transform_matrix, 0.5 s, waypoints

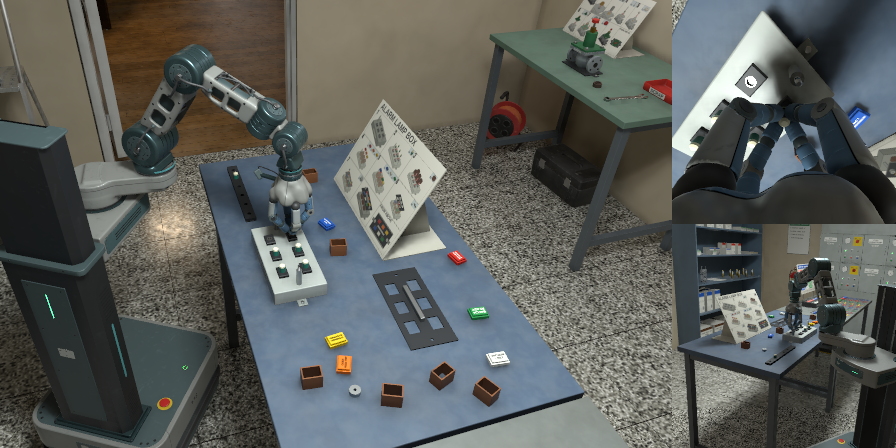R 95 -548 79, 0 0 -100, 53 -85 0, 10, tips 0 -14 157, 14 0 157, 0 15 157, -15 0 157. Base. Camera -1126 -929 1045, 78 17 -60, 23 -97 3
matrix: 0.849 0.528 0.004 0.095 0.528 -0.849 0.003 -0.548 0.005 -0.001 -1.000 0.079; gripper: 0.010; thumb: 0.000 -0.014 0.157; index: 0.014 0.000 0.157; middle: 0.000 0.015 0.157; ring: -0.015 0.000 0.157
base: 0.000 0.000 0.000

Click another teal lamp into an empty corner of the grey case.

matrix: 0.849 0.528 0.004 0.096 0.528 -0.849 0.003 -0.548 0.005 0.000 -1.000 0.069; gripper: 0.000; thumb: 0.000 0.000 0.150; index: -0.006 0.000 0.146; middle: 0.000 -0.007 0.145; ring: 0.004 0.000 0.146
